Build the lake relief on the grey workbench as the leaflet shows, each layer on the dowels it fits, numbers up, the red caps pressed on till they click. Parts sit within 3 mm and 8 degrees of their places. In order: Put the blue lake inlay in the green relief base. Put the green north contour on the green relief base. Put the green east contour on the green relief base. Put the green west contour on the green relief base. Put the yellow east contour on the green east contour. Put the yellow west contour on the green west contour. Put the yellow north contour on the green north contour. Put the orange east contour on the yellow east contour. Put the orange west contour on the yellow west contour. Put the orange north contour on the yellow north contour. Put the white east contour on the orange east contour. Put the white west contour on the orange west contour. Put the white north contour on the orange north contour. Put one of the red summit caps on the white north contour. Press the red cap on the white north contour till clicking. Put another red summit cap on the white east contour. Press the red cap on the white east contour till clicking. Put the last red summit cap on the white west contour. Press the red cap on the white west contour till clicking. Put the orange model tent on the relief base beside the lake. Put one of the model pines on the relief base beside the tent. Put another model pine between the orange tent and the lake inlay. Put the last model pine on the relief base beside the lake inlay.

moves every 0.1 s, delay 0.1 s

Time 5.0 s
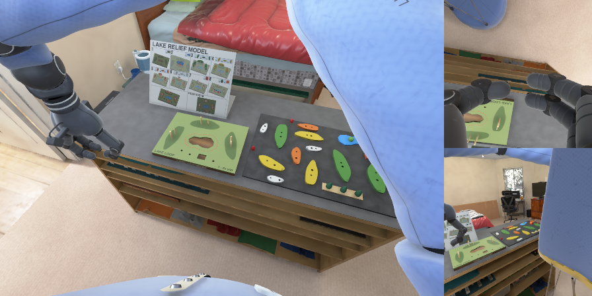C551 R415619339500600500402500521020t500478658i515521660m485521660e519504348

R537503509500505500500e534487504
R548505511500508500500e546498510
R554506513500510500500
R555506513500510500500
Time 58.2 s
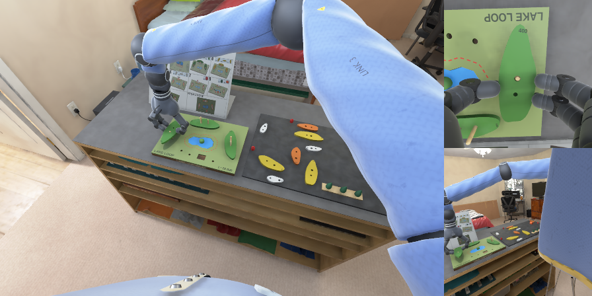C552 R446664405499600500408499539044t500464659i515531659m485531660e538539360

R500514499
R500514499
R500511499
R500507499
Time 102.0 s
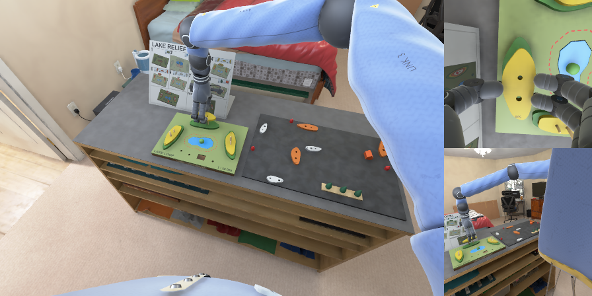C552 R481661423500600499474499403038t500469659i515530660m485530660e563539361

R499505499
R499505499
R499505499
R499506499
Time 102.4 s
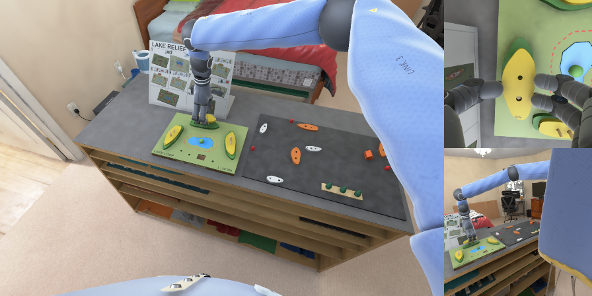C552 R481663423499600499474498403038t500469659i515530660m485530660e563540361

R499508499
R499510499
R499509499
R499508499
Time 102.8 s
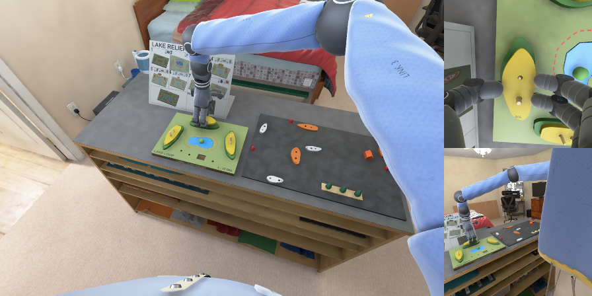C552 R481667423499600499474498403038t500469659i515530660m485530660e562543361

R500506499
R500505499
hold
hold
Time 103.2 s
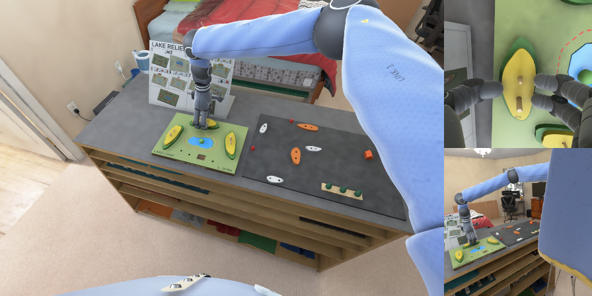C552 R481671423499600499474499403038t500469659i515530660m485530660e562545361

hold
hold
R499500499499500500500t500504499i500496499m500497499
Rt500501500i500499500m500499500
Rt500499500i500501500m500501500
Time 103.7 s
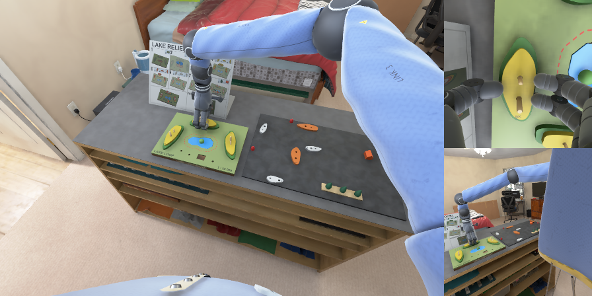C552 R481671423499600498474498403039t500469659i515530660m485530660e561545361

Rt500498500i500502500m500502500
Rt500497500i500503500m500503500
hold
Rt500498500m500502500
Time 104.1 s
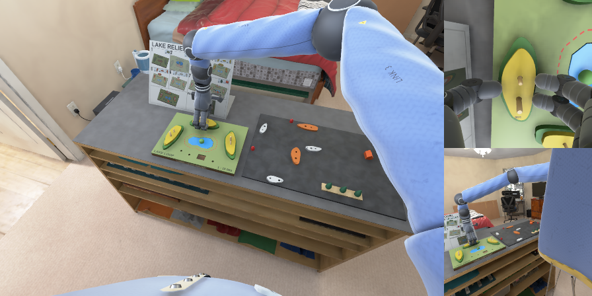C552 R481671423499600498474497403042t500467659i515532660m485531660e561546361

hold
R500496499
R502488498501499500500
R506479498501497500500
R522473495500494500500
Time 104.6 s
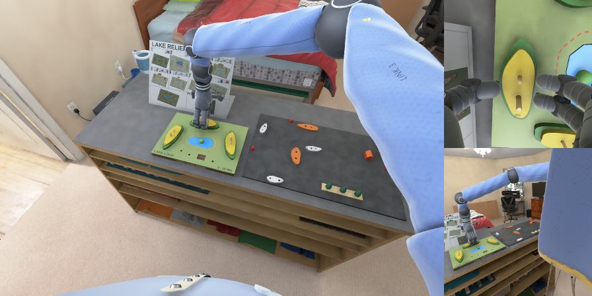C552 R482668422499600499475498403045t500465659i515533660m485533660e562544361

R539474491500491499500
R552481489500489500500e544478493
R556489489499488500500
R557494489499488500500
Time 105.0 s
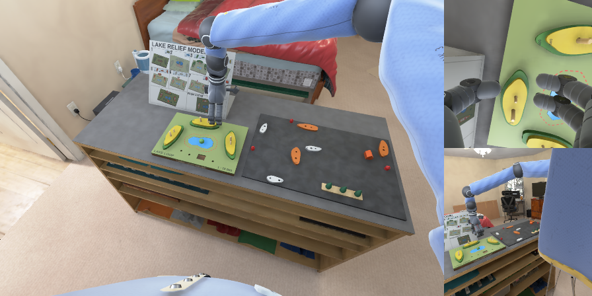C552 R499659419500600499489499401045t500465659i515533660m485533660e577534359

R556497489500488500500
R556499489500489500500
R556499488499489500500
R556498488499488499500e540491484
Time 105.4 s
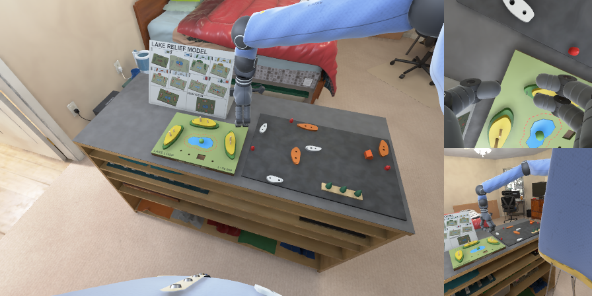C552 R523658415499600499506499400045t500465659i515533660m485533660e598529353

R556499489500488499500e538491483
R555498489500489500500e539491481
R556499488500489500500e540493479
R555498489500488500500e537494479
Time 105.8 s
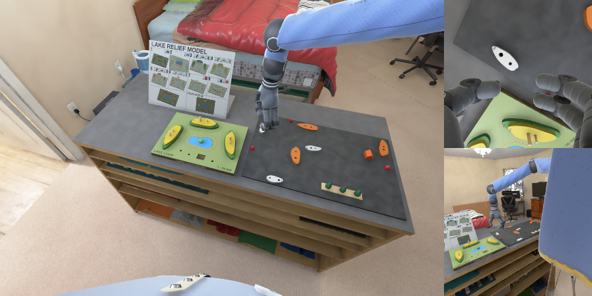C551 R547658410500600499523499403045t500465659i515533660m485533660e616525345

R556499489500488499500e534495479
R556498489500489499500e534494477
R555499488500489500500e534496476
R555498488500489500500e533496475
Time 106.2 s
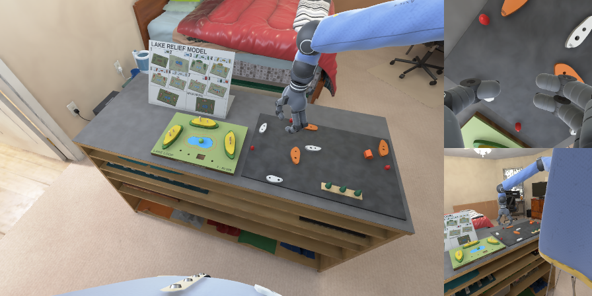C551 R571658405500600499540499408045t500465659i515533660m485533660e632521335

R556498489500489500500e535504474
R556498489500488500500e538514472
R556498489500488499500
R556499489500489499500
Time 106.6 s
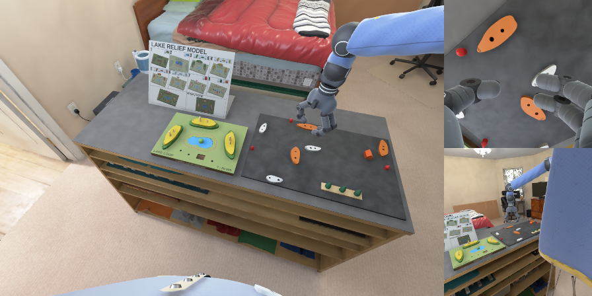C551 R594658400500600500555500417045t500465659i515533660m485533660e648522322

R555498489500489500500e528507473
R555498488500489500500e530514471
R556499488500489499500
R555499489500488499500
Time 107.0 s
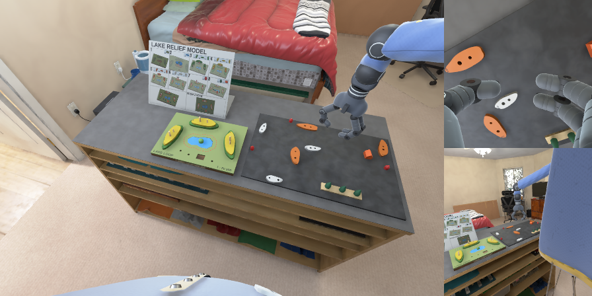C551 R618658396500600499568500427045t500465659i515533660m485533660e661524310

R555498489500488500500e521508474
R555498489500489500500e522514473
R556499488501489499500
R555500489501488499500
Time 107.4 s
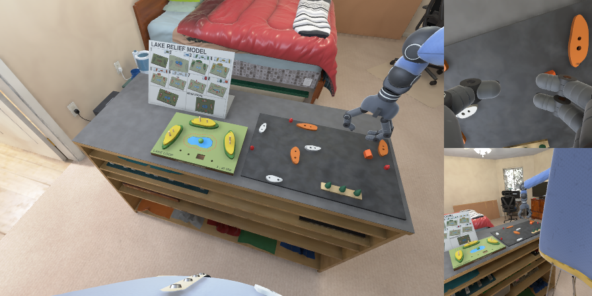C551 R642658391499600499580500440045t500465659i515533660m485533660e670527297

R554503489500488499500e514511480
R552509489500489499500e513519483
R546515490500490499500
R529517493500493500500
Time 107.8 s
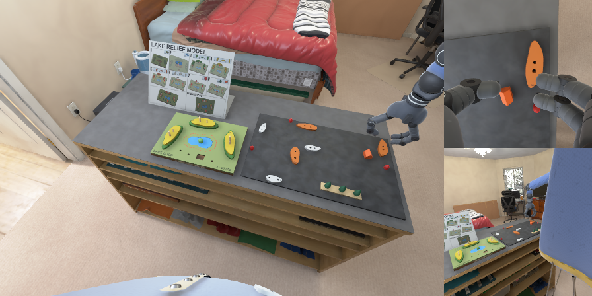C551 R665662386500600500589500454045t500465659i515533660m485533660e677531288

R512515498
R502509499501499499500
hold
hold
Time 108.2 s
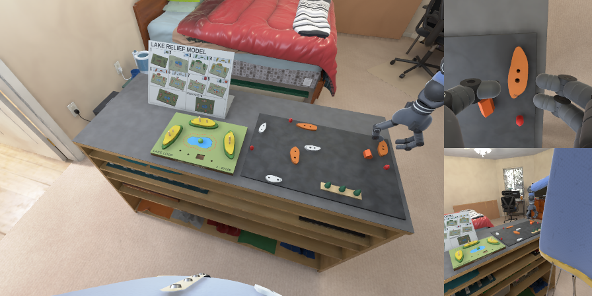C551 R671667385499600500591500459045t500465659i515533660m485533660e678535286

hold
hold
hold
R499504500t500503500i500495500m500495500
R499511500
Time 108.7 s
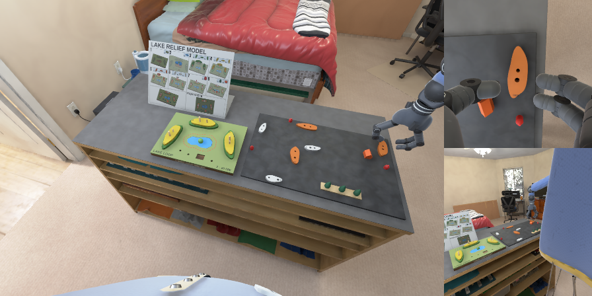C551 R671667385500600500591500459045t500465659i515533660m485533660e678535286

R499516500500499499500t500504500i500495500m500495500
R499518500i500499500m500499500
R499514500t500507498i500496499m500496499
R499508499500500500500t500501500i500499500m500499500
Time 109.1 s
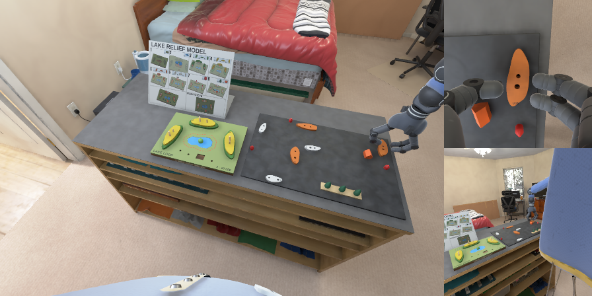C551 R671674386500600500591500460036t500469659i515528660m485528660e677538288

R499503499t500504499i500496499m500495499
Rt500499501i500501500m500500501
hold
hold
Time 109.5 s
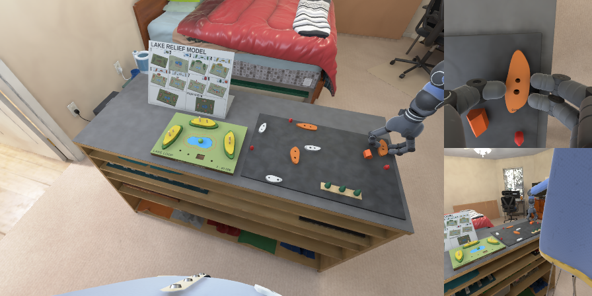C551 R671677386500600500591500460031t500472658i515526659m485526660e677540289

Rm500501500
hold
R499497499
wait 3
Rt500505500i500496501m500495500
hold
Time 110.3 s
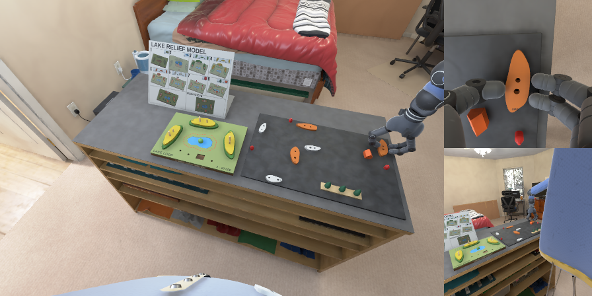C551 R671676386500600500591500460033t500472659i515527659m485527660e677540289

Rt500505500i500495500m500495500
Rt500499500i500495500m500499500
Rt500500499i500499499m500498499
Rt500502498i500498499m500497498
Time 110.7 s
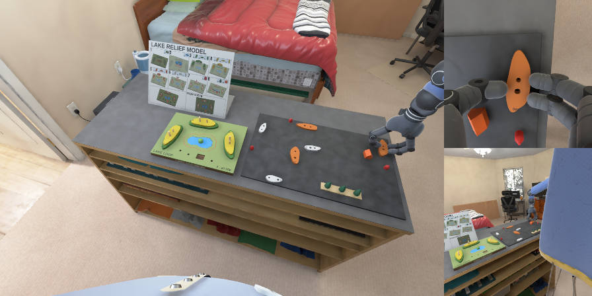C551 R671676386500600500591500460027t500474659i515523661m485524661e677540289

Rt500505497i500498498m500496498
hold
Rt500506498i500496499m500495499
Rm500495498
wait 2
R499491499
R498483499500502500500
